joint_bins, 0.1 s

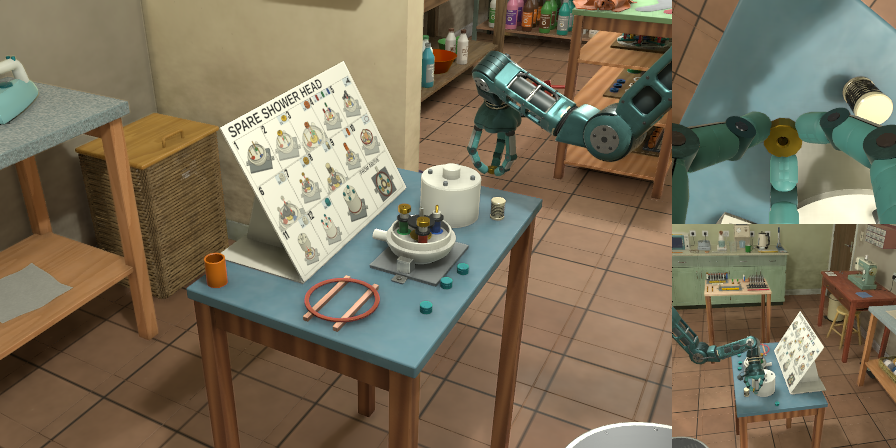R joints 30 26 85 -38 -98 -113, 443 -285 86, 2 2 -100, 29 96 2, 19, tips 0 -18 152, 15 9 152, -15 9 152. Torso joints 730. Base. Camera 480 1232 766, 18 -86 -48, -98 -19 -2

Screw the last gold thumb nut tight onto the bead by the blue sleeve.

120 125 142 132 129 109 7 128 128 128 128 128 128 128 128 128 128 128 128 128
